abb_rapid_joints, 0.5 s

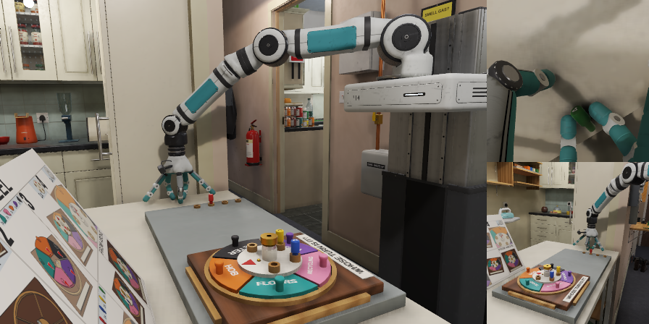R joints 40 82 47 0 51 56, 588 -451 16, 0 0 -100, -12 -99 0, 46, tips 0 -34 147, 113 -37 129, 19 25 148, -15 22 148, -113 -37 129. Torso joints 838. Base. Camera 827 670 319, -39 -90 -16, -92 40 -3
MoveAbsJ [40.5,82.1,47.2,0.0,50.6,56.4], vmax, fine, tool0;
g_MoveTo 45.6;
Set_thumb [0.0,-34.4,146.7];
Set_index [112.7,-36.6,129.3];
Set_middle [19.1,25.1,147.9];
Set_ring [-15.1,21.7,148.1];
Set_little [-112.7,-37.0,129.1];
Set_torso [838.0];
Set_base [0.0,0.0,0.0];

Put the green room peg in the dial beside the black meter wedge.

MoveAbsJ [40.5,82.2,47.1,0.1,50.6,56.3], vmax, fine, tool0;
g_MoveTo 37.2;
Set_thumb [0.0,-33.9,145.9];
Set_index [112.8,-36.6,129.5];
Set_middle [15.1,22.2,148.9];
Set_ring [-11.7,14.3,146.0];
Set_little [-112.9,-37.0,129.4];
Set_base [0.0,-0.2,0.0];
